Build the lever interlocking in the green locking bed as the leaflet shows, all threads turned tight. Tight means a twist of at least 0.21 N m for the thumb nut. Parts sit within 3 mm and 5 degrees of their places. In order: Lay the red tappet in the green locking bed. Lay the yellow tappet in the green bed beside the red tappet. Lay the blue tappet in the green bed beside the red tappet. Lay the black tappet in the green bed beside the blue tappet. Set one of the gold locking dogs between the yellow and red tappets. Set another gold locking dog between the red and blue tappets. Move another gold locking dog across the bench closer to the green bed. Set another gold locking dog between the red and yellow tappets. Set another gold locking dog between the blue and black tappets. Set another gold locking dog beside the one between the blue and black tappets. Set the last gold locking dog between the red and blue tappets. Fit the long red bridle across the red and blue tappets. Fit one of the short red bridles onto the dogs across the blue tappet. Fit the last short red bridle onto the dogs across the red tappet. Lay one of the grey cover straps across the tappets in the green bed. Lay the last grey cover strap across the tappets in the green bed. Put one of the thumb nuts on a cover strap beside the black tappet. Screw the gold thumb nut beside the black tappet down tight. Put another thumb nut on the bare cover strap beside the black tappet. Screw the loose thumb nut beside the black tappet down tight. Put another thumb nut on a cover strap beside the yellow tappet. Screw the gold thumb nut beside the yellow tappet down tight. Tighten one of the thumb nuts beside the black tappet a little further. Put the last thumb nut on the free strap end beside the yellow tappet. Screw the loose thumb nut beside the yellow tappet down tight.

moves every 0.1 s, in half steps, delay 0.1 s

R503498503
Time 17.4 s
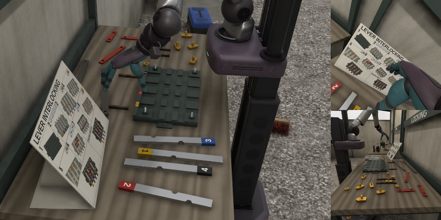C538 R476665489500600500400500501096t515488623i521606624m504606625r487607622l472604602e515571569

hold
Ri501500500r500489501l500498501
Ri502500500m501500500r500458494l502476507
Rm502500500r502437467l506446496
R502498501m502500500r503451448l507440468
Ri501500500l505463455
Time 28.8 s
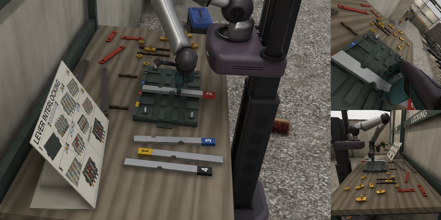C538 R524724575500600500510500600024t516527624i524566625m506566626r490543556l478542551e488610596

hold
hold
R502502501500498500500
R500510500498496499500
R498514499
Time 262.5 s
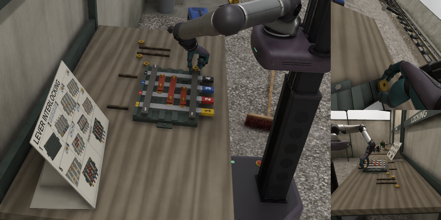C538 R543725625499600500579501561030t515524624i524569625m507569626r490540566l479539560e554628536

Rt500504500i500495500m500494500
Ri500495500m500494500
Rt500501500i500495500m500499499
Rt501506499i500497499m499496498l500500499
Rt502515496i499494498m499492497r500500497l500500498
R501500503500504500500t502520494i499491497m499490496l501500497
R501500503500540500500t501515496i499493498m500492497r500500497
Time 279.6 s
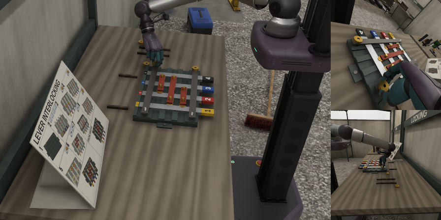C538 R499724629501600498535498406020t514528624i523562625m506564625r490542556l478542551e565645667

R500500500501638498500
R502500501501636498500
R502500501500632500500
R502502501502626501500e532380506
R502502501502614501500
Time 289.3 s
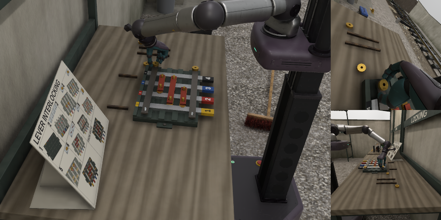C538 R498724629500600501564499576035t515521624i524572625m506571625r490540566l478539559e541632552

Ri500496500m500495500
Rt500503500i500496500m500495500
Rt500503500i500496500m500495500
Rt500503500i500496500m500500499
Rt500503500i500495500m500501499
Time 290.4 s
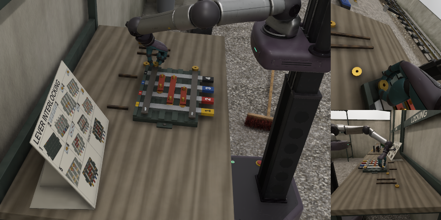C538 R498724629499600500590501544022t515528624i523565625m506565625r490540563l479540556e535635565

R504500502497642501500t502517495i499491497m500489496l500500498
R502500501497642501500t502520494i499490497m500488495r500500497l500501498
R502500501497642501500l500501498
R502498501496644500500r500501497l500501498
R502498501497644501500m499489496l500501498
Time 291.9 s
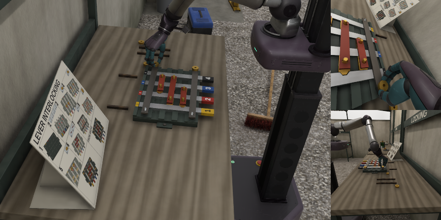C538 R498724629499600500414500449021t516527624i524564625m506564625r490543555l478542551e534610584

R500498500500642500500e536460411
R502498501500642500500
R502498501500642500500
R502498501499642502500
R502498501500642500500
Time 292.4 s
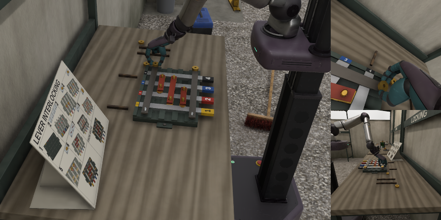C538 R498724629500600500411500546021t515527624i524563625m507564625r490543555l478542551e542602568

R500498500500642500500
R500500500500642500500e508522462
R501500498500642500500
R500498500500642500500
R500498500501642498500
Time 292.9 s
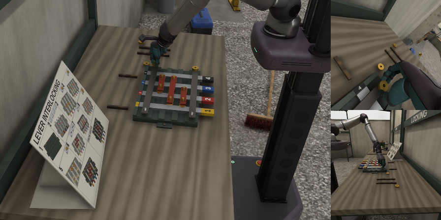C538 R498724629499600500493500600021t515527624i524563625m507564625r490543555l478542551e543606561

R500500500499642497500
R500500500498642499500
R500500500498642499500
R500500500498640499500
R502500501496640498500
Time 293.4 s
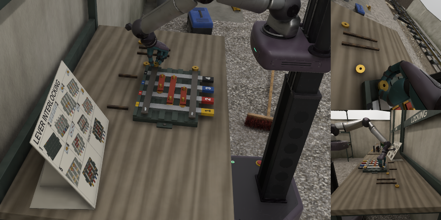C538 R498724629499600501582501557021t515528624i524564625m507564625r490543555l478542551e534618574

R502500501496640500500
R502498501497612501500
R502498501498570499500
hold
Rt501518495i499494498m499492497
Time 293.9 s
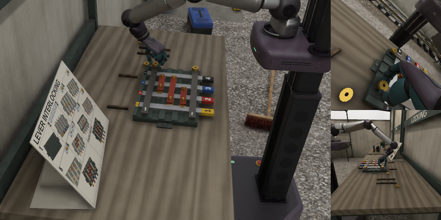C538 R498724629499600500598501482021t515528624i524564625m507564625r490543555l478542551e531623590

Rt502520494i499493498m499491497
Rt502521493m499490496
Rt501515496i499495499m500493498
Rt500504499i500499499m500498499
Rt500499500i500501500m500501500
Rt500497500i500504500m500504500
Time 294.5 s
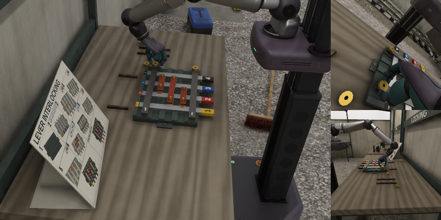C538 R499724629500600500598500480023t515526624i524564625m506564625r490543555l478542551e531623590

Rt500496500i500506500m500507500r500500501
Rt500494500i500507500m500507500r500499502l500500503
Rt500496500r500498506l501498505
Rt500499500r500499504l501497506
R501500503500490500500r500499507l500499503
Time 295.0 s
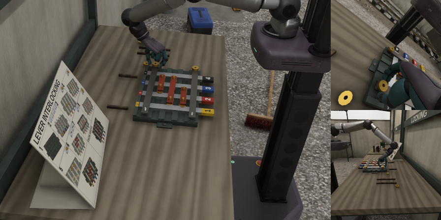C538 R498724629500600500598500480037t515520624i524572625m506572625r490541558l478541554e531623590

R501500503500450500500l500500502
R502500501502406501500i499500501l500500502
R501498498502374501500r500500502l501499502
R503496499502362501500
R502496501503358499500
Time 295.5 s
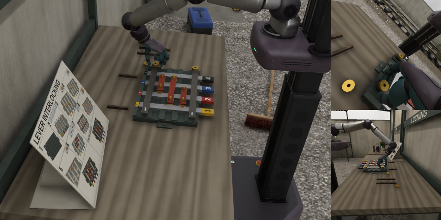C538 R498725629499600500595501530037t515521624i523573626m506573625r490540566l479539559e534619577

R502496501503356499500l500500501
R502498501503356499500
R502496501503356499500
R503498499503356499500
R503498499503356499500
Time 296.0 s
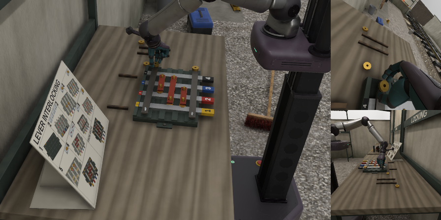C538 R498724629499600500524500597037t515521624i523572626m506573625r490540566l479539560e542608561

R503498499502356501500
R503498499502356501500
R504498500502356501500e488484541
R505500498500356500500e475500557
R505500498500356500500
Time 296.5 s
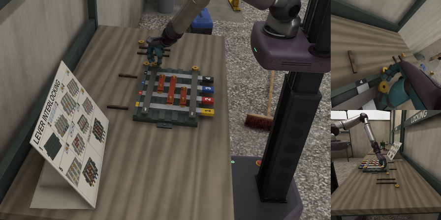C538 R498724630500600501437499578037t515521624i523572626m506573625r490540566l479539560e544602563

R506500496498358499500
R507500499498358499500e461530592
R506500501498358499500
R508500501498356499500e465550587
R507498503498356499500e469556578
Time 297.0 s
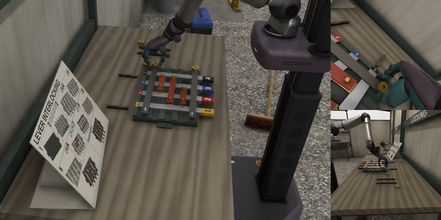C538 R498724629500600502403500477037t515521624i523572626m506573625r490540566l479539560e535608582

R507498503498356499500e473560565
R507498503498358499500e477564556
R507500503498358499500
R505500502499358497500
R505498504501356498500
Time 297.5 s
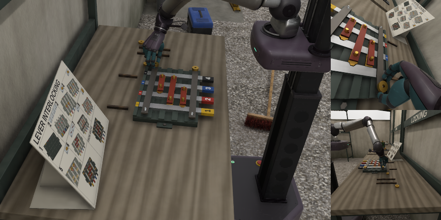C538 R498724629499600501469500405037t515521624i523572626m506573625r490540566l479539560e531621593

R503498503501358498500
R504498502501358498500
R502500501501358498500
R501500498501358498500
R500498500501358498500
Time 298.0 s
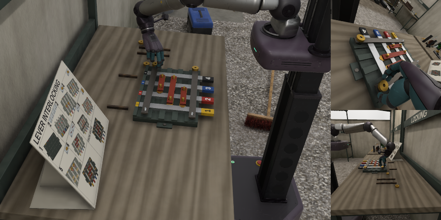C538 R498724629499600500565501424037t515521624i523572626m506573625r490540566l479539560e530631590

R501498498501360498500
R500498500502358501500
R503498499502358501500
R503498499503358499500
R502498501503358499500
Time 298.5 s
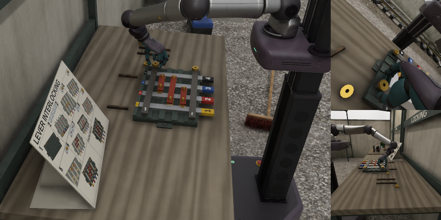C538 R498724629498600500599502515037t515521624i523572626m506573625r490540566l479539560e534634568

R502498501503368499500
R504496502503406499500
R504496502
hold
hold
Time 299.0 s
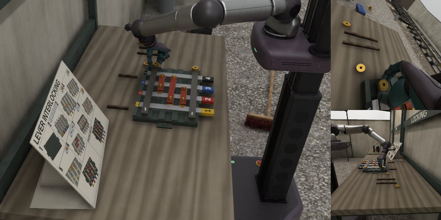C538 R498724629500600500566500575037t515521624i523572626m506573625r490540566l479539560e541631554

hold
hold
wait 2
R502502505
hold
hold
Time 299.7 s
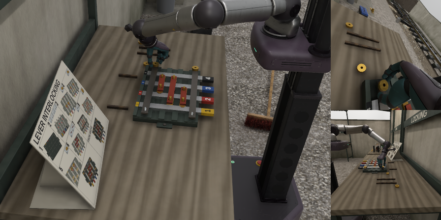C538 R498724629499600501565500576037t515521624i523572626m506573625r490540566l479539560e541631553

hold
R502498501i500498500m500499500
Rt500504501i500494500m500495500
Ri500494500
R502498501t499505500i500494500m500495500
Rt499506500i500493500m500495500
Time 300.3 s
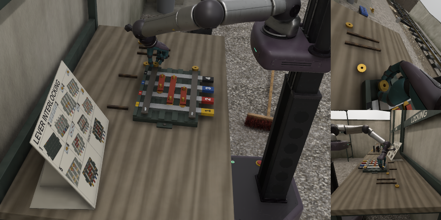C538 R498724629499600500565500576027t515525625i523566626m506568625r490540566l479539560e541631553

R502498501t500506500i500498500m500495500
Rt500501500i500497499m500499500
Rt501509497i499493498m500496498r500500499l500500499
R502500501498506499500t501516495i499489497m500493497r500500497l501500497
R502500501497544501500t502516495i499489497m500492497
R501498503497588501500t502516496i498488497r500500497l501501497
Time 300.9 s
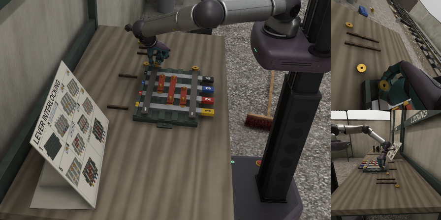C538 R498724629500600500566500575022t515528624i524565626m507565625r490540564l479539558e540632555

R501498503499624502500m499492497r500500497l501500497
R501498503498638499500r500500497l500500498
R502498501498642499500t503518495i498488496m499491497r500500497l500500498
R502498501496642498500t504520493i498486495m500490496r500500497l500500498
R502498501497642501500t504523492i498485495m500490496l500501498
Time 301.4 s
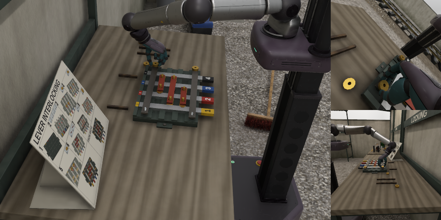C538 R498724629499600501600501497021t514528624i524564626m506564625r491540560l479540554e531635578

R502498501497644501500r499501498l500501498
R502498501497644501500
R502498501497644501500t505523492r500501498l500501499
R502498501497642501500t505521494i497487496m500491497r500501499l500501499
R502498501497642501500t505518495i497488496m500492497r500501499
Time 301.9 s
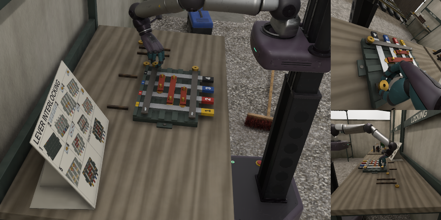C538 R498724629500600501550501413021t514528624i525564626m506564625r490541557l478541552e530629592

R502498501497644501500t504517495m499493497r500501499
R501498503499644502500t504516495i498489496r500501499
R501498503499642502500t503517495r500501499e513440475
R502498501499642502500t503519494i498487496
R502498501499642502500t502521494i498486496m500493498
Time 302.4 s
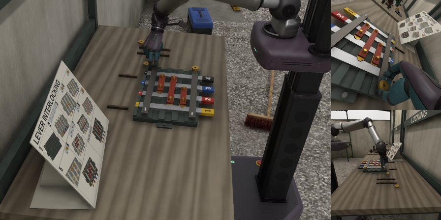C538 R498725629500600500452500412021t516528624i524564626m505563625r490542556l478542551e532616591

R502498501499642502500t502523492i498485495m500492497e524444443
R502498501500642500500
R502498501500642500500e532454418
R500498500500642500500
R502498501499642502500e538472405
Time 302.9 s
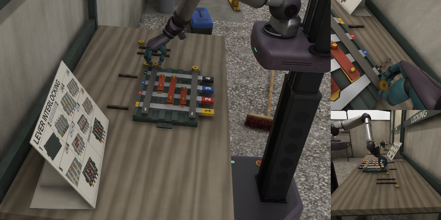C538 R498725629500600500400500495020t515528624i525563626m506562625r490543556l478542551e538605577

R500498500499642502500
R500498500499642502500
R500498500500642500500
R500498500500642500500
R500498500500642500500e502526470
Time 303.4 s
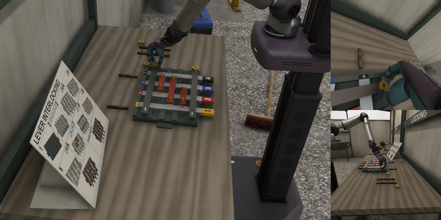C538 R499725629499600500444500583020t515527624i524563626m506562625r490543556l478542551e544603562

R500498500500642500500
R500498500500642500500
R500498500498642499500
R499498502498640499500
R499498502498640499500
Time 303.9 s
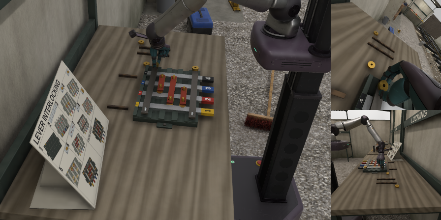C538 R499725629498600500542501591020t515528624i525563626m506562625r490543556l478542551e539612565

R499498502498640499500
R499498502496642498500
R499498502496642498500
R498498504496634498500
R499498502498596499500
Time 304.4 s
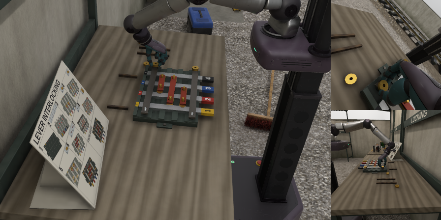C538 R499725629499600500599501513020t515528624i525563626m506563625r490543556l478542551e531622585

hold
R501498503
Rt504517496i497489497m501496499
hold
hold
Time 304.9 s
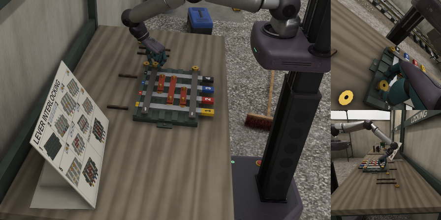C538 R498725629500600500598500481021t515528624i524564626m506563625r490543556l478542551e531623590

R501498503500500500500t503517495m500495498
Rt502513496i499491497m500496498
Rt501504499i500497499m500498499
Rt500499500i500501500m500501500
Rt500497500i499503500m500503500
Rt500495500i499505500m500505500
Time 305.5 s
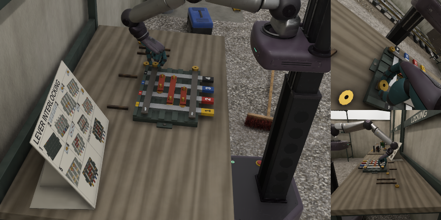C538 R498725629500600500598500481025t514526624i524566626m506566625r490543556l478542551e531623591

Rt501492500i499509499m500509500r500500503l500500503
Rt500495500i500506499m500506500r500499503l500499503
Rt500498500r500498507l501498506
R503500499500492500500t500501500i501500500r500499504l500499503
R503500499500456500500r500500504l500500503
